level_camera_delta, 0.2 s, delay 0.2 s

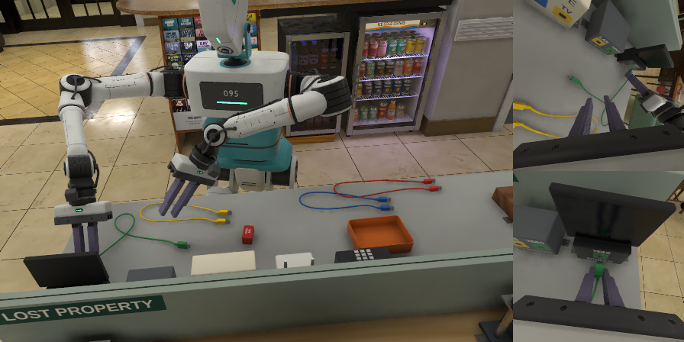R -468 719 599, 4 82 -57, -100 0 -8, 19. L -272 653 730, -58 78 -25, -65 -62 -44, 28. Base. Camera 762, -3 59 81, 100 5 0

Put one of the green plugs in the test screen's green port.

R502500484500500500481
